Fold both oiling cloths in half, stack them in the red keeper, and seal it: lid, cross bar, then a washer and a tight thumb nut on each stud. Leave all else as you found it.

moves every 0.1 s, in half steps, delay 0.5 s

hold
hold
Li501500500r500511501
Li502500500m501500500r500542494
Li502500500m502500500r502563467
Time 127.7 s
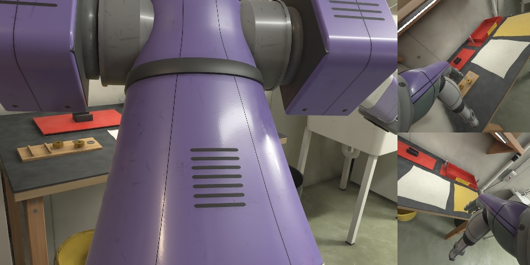C519 R531565488500600500484500599096t515488623i521606624m504606625r487607622e597544431 L428560463500600500516500401096t515512623i521394624m504394625r487393622e376537394

Lr503551448
Lr503523456
hold
Lr500500492
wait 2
Ri501500500r500489501
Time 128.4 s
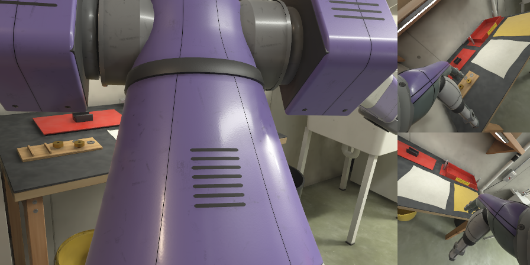C519 R531565488500600500484500599096t515488623i521606624m504606625r487607622e597544431 L428560464500600500516500401096t515512623i523394624m506394625r489457591e376537394

Ri502500500m501500500r500458494
Ri502500500m502500500r502437467
Rm502500500r503449447 Lr500499499
Rr502478457
Rr501496479
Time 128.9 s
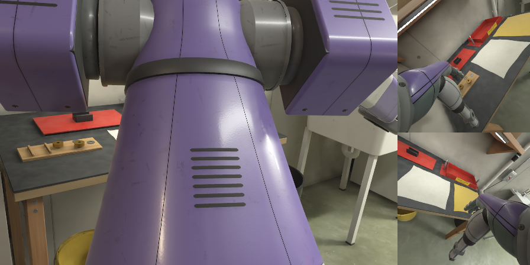C519 R531565488500600500484500599096t515488623i521606624m504606625r487607622e597544431 L428560464500600500516500401096t515512623i523394624m506394625r490460567e376537394

Rr500499493
Rr500500495
hold
R496502496498500502500
R491506493495500509500
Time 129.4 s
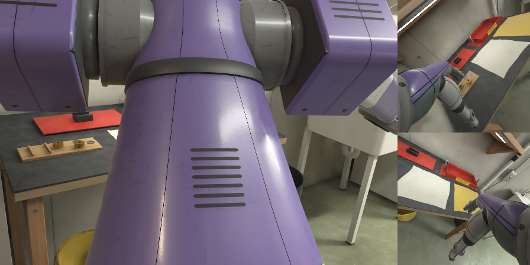C519 R531565488500600500484500599096t515488623i523606624m506606625r490540574e597544431 L428560464500600500516500401096t515512623i523394624m506394625r490460566e376537394

R485508488491500513500
R480508482488500517500e507498493
R473510475482500524500e511494491
R469510469479502528500e511496489
R464508466475504535500e510500485
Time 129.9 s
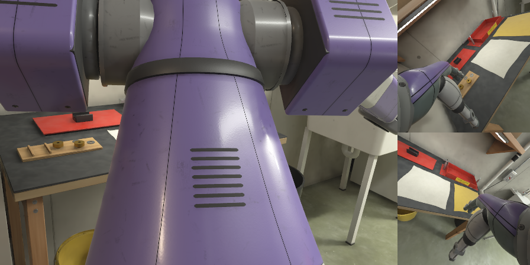C519 R530565487499600499484500599096t515488623i523606624m506606625r490540566e597544431 L428560464500600500516500401096t515512623i523394624m506394625r490459566e376537394

R460504460470506539500e512502483
R455496454464508544500e512500483
R455486452459512549500e514498480
R455476452455516551500e516496478
R455466454447520554500e516496478
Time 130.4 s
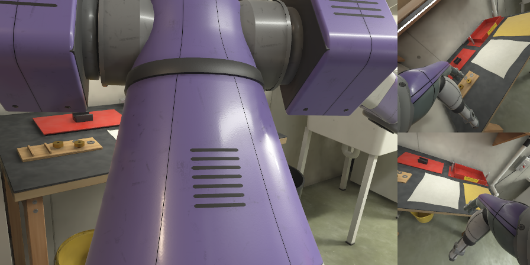C519 R523567481480597486484511598096t515488623i523606624m506606625r490540566e599544429 L428560464500600500516500401096t515512623i523394624m506394625r490459566e376537394

R460452460441522556500e516494478
R467440471436526557500e518494476
R472432483430532560500e517492474
R482426498426534558500e517492474
R496424517419536557500e516490476
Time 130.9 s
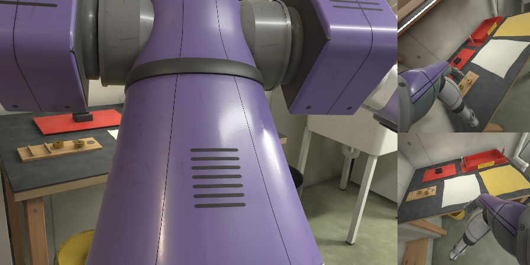C519 R509564468441570460483537591096t515488623i523606624m506606625r490540566e602544424 L428560464500600500516500401096t515512623i523394624m506394625r490459566e376537394

R510426535413540557500e516488476
R520430556406544560500e516488478
R520440576394548563500e507492491
R511458589386548566500e495500509
R505482590386542566500e488504521
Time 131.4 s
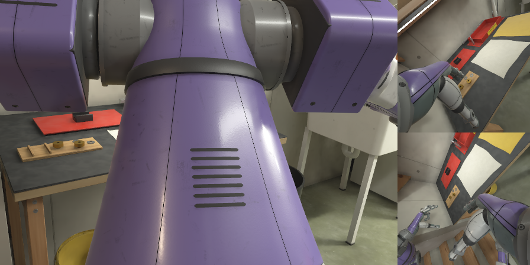C519 R499544461409499459473575560096t515488623i523606624m506606625r490540566e607542417 L428560463500600500516500401096t515512623i523394624m506394625r490459566e376537394

R505506584384540566500e483506528
R506532574386538562500
R508552561390536560500
R511570549390536560500e485498528
R509582533397538555500e487492530
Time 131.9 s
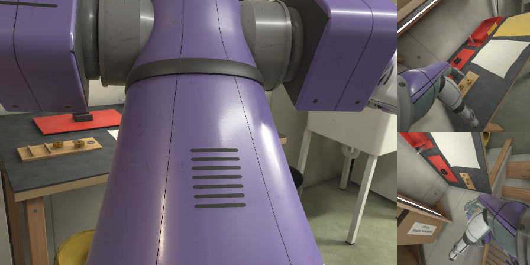C519 R504525480426441531438578500096t515488623i523606624m506606625r490540566e609539415 L428560463500600500516500401096t515512623i523394624m506394625r490459566e376537394

R512590517401542551500e485490530
R514594503408544546500e487490528
R519592490412548543500e489488525
R524584479418550541500e490490519
R527570471424552538500e493492513
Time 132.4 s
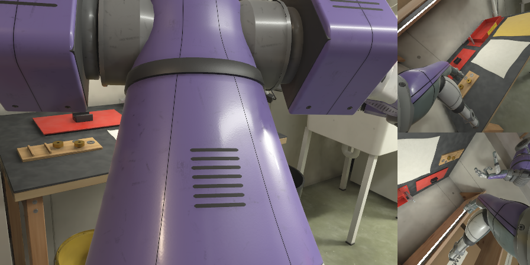C519 R508537502478487597403510479096t515488623i523606624m506606625r490540566e605540422 L428560464500600500516500401096t515512623i523394624m506394625r490459566e376537394

R529562465429554535500e495494511
R526554459435552531500e497494508
R524544457444548526500e497492506
R522538456450546519500e497494506
R522532456455544515500e495496507
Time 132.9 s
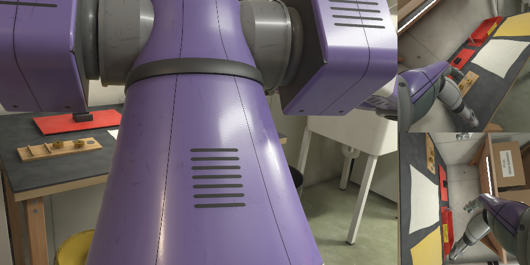C519 R514565502506565576411469534096t515488623i523606624m506606625r490540566e602538429 L428560464500600500516500401096t515512623i523394624m506394625r490459566e376537394

R516524460463538510500e498498504
R515518466469532507500e498498504
R513514470474526505500e496498504
R510510477480520502500e498496504
R506506483486514501500
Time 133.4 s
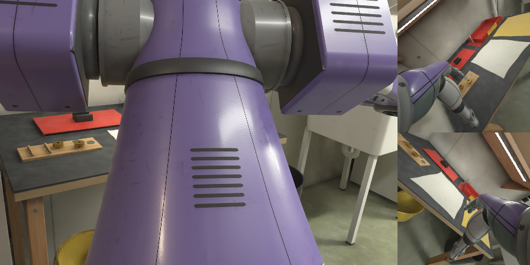C519 R521580488507597523449484585096t515488623i523606624m506606625r490540566e601536430 L428560464500600500516500401096t515512623i523394624m506394625r490459566e376537394

R503504492
R502502496498502500500
hold
hold
hold
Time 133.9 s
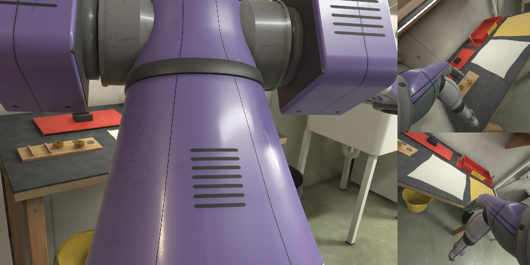C519 R525585478503600493476507597096t515488623i523606624m506606625r490540566e601536431 L428560464500600500516500401096t515512623i523394624m506394625r490459566e376537394

R500508500t500505501i500492501m500495500 L533520505498500500500t500495501i500508501m500505500
R500518500t500510501i500486501m500489500 L567540509496502500500t500490501i500514501m500511500
R500524502t500511501i501486501m500488500 L582548512496502498500t500488501i501514501m500512500
R500522502t500513500i501489500m500488500 L579546510496502498500t500487500i501511500m500512500
R500514500t500512500i500489500m500488500 L579546508496502500500t500488500i500511500m500512500
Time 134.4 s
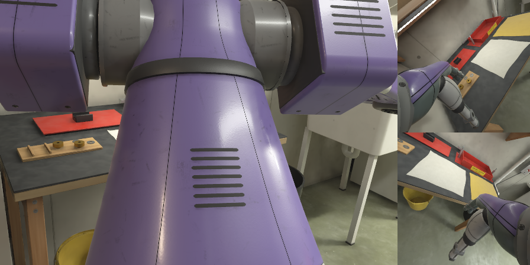C519 R525586477502599490479510597096t515488623i523606624m506606625r490540566e601535431 L428560464500600500516500401096t515512623i523394624m506394625r490459566e376537394

R500504500t500512500i500490500m500488500 L581546510496502500500t500487500i500510500m500512500
Rt500506500i500496500m500494500 L581546510496504498500t500494500i500504500m500506500e559534544
Rt500505500i500497500m500495500 L579546510496504498500t500495500i500503500m500505500e558528540
Rt500499500i500500499m501500500 L577546510496502498500i500502500m500502500
Rt500509499i499495499m500495499r500500499 L577546508496502498500t501486499i499508499m500507499r500500498
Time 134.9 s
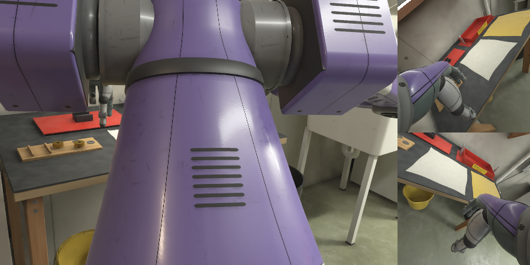C519 R525591477502599490479510597072t515503624i524588626m506591625r490540566e601537431 L446571466501600496514496401071t515497624i524412626m506409625r490459566e386547406

Rt500501500i500499500m500498500r500501500 L579546508496502498500t500499500i500502500m500501500r500501500
Rt500508499i500496500m500496499 L575542508496502500500t500501500i500499500m501500500r500500501
Rt500499500i500501500m500500501r500500501 L547526505498502500500
Ri500501500 Li500498500
L500500500
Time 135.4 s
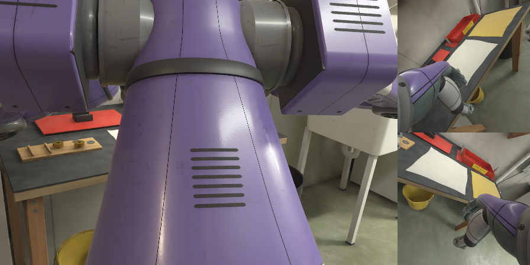C519 R525591477502599490479510597055t515511624i524580625m506582625r490540566e601538431 L468584468501600492512492401051t515487624i524421626m506419625r490459566e402557418

hold
hold
B500498501
B501495503
B502492505
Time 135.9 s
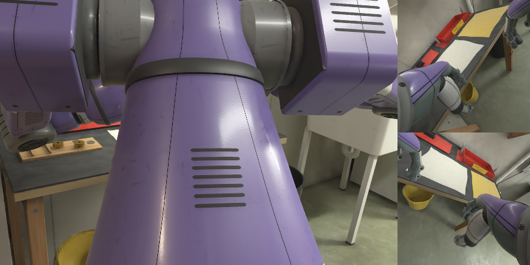C519 R525591477502599490479510597048t515516624i523578625m506579626r490540566e601538431 L480591469501599489511489401049t515485624i524421625m507420625r490459566e415562423

B503488508
B504484510
B504481512
B505479513
B505476515
B506473517
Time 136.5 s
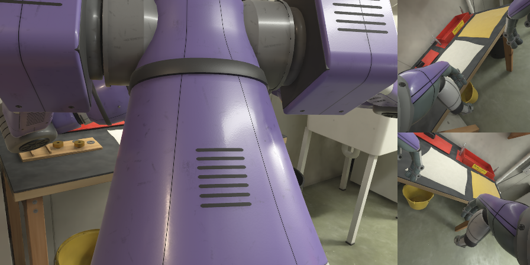C519 R526591478502599490479510597049t515515624i524579625m506579626r490540566e602538432 L481591470501599490511490401049t515485624i524421625m507420625r490459566e416562422

B507471519
B508469520
B508467521
B508465522
B508464523
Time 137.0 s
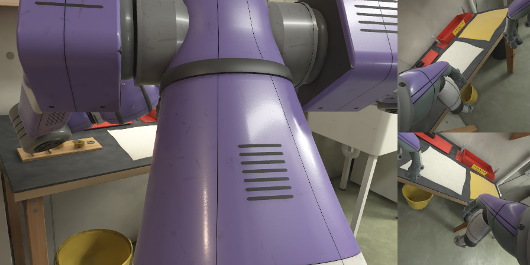C519 R531591483503599490474510596049t515515624i524579625m506579626r490540566e608538441 L486591473502599490516489402049t515485624i523421625m507420625r490459566e423562423

B509463523
B509462524
B509462524
B509462525
B509462525
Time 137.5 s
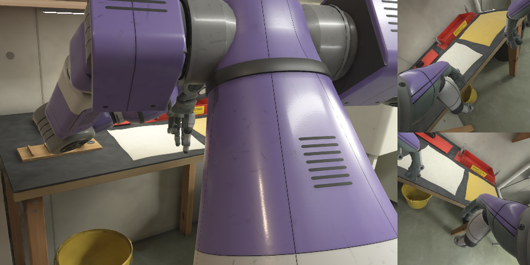C519 R537591493503599490466510594049t515515624i524579625m506579626r490540566e618538457 L493591479502599490524489403049t515485624i524421625m507420625r490459566e435562424

B509463523
B508464522
B508465523
B508467522
B508467521
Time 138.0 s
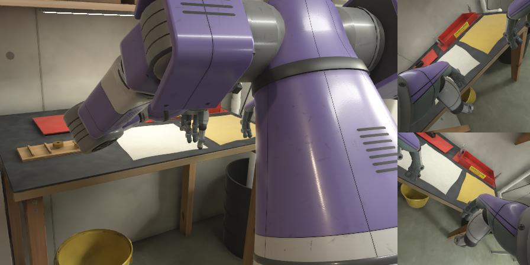C519 R544591504504599491458510590049t515515624i524579625m506579626r490540566e628538476 L502591487503599490532490406049t515485624i524421625m507420625r490459566e449562427

B507470518
B506472518
B506475516
B505477515
B504480512
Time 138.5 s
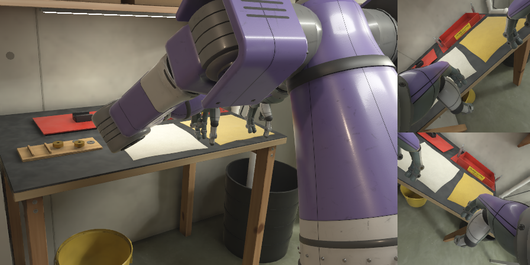C519 R550591516505599491450510586049t515515624i524579625m506579626r490540566e636538495 L509591495504599490541490409049t515485624i523421625m507420625r490459566e462562430

B504484510
B503488508
B502491506
B501494504
B501497502
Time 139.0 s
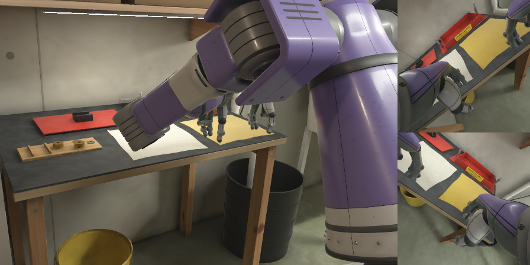C519 R554591525506599492445510583049t515515624i524579625m506579626r490540566e641538510 L514591502505599491546489412049t515485624i524421625m507420625r490459566e471562434

B505496500
B515492500
B527485501
B538479501
B546475500
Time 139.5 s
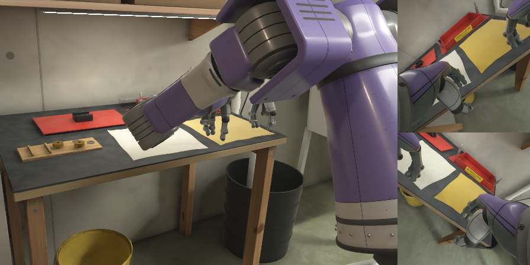C519 R555591529506599492442510581049t515515624i524579625m506579626r490540566e642538517 L516591505505599491549489413049t515485624i524421625m507420625r490459566e475562435

B551473500
B554471501
B552472501
B547474501
B540478500
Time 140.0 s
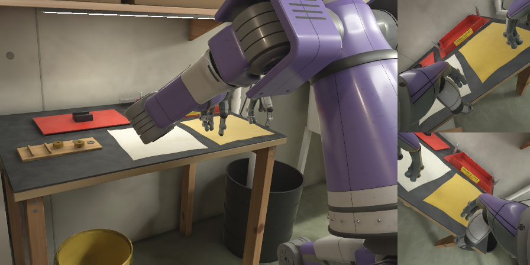C519 R554591541506600492442510581049t515515624i524579625m506579626r490540566e642538529 L515590516505599491549490414049t515485624i524421625m507420625r490459566e474562447

B529484500
B518491500
hold
hold
hold
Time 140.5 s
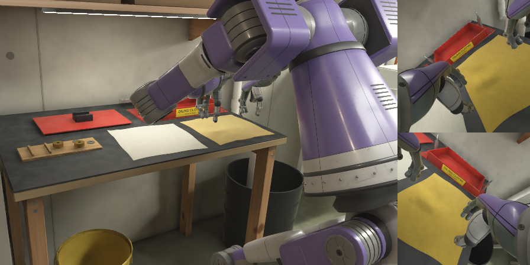C519 R551591573506599492442510581049t515515624i524579625m506579626r490540566e639538561 L513591549505599491549489414049t515485624i524421625m507420625r490459566e472562479

hold
hold
hold
hold
R498530500 L498530498
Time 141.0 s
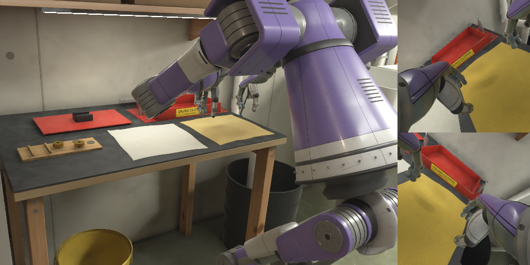C519 R550591583506599492442510581049t515515624i524579625m506579626r490540566e638538571 L512591558505599491549489414049t515485624i524421625m507420625r490459566e471562489

R494560501 L496560498
R494558499500498500500 L496558498500498500500
R498542498 L498542498
R500530500500500500500 L498530500
R500524500 L500524500
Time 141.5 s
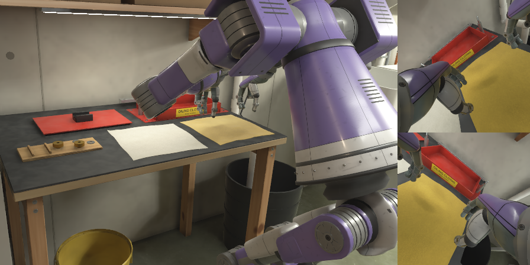C519 R550591583506599492442510581049t515515624i524579625m506579626r490540566e638538571 L512591558505599491549489414049t515485624i524421625m507420625r490459566e471562489

L500514500
R504508496m500501500 L502508496
R507508491i500501500 L505508491
R509506487m500501500 L509508487i501499500
R512506483 L512508483m499501501
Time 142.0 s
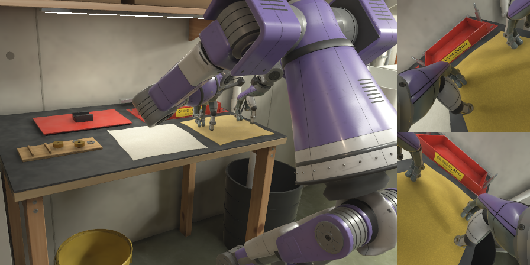C519 R550604583506599492441511580049t515515624i524579625m506579626r490540566e637543569 L511603558505599491550489414049t515485624i524421625m507420625r490459566e472567484

R512506481 L512508481
R510504485498500500500i500499501m500496501 L510504485498502500500i500501500e496498496
R505500493502500502500m500495501 L505502491500500502500m500509500
R494500505511500507500i500499500m500493500 L499502506511500507500m500510499
R485500512520500514500 L496500517521500512500
